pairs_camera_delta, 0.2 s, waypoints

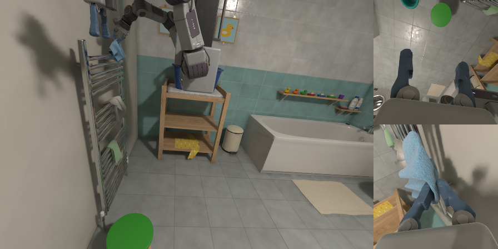R -432 -512 967, -62 73 30, -78 -54 -30, 2. L -249 -265 460, -12 90 41, -9 -42 90, 72. Base. Camera 1303, 12 -90 -41

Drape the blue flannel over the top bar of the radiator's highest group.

R: position x=-58 y=+28 z=+9 rotation rx=+0.3 ry=+2.7 rz=-5.5 grip=-2 | L: position x=+0 y=+0 z=+0 | base forward=+0 left=+0 turn_left=+0.0
